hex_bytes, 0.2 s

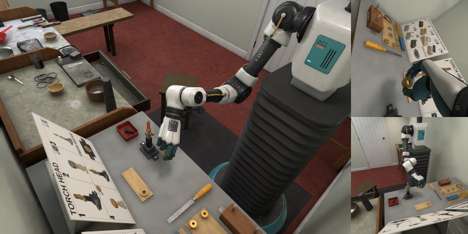R 10 717 514, -26 95 -16, 4 -16 -99, 27, tips 15 25 124, 24 68 125, 6 68 125, -10 43 56, -22 42 51. Base. Camera 828, 4 71 70, 100 -6 0

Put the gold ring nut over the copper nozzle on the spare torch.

7147C666178A7576D2DEF800800800800800800800800800800800800800800800800800800
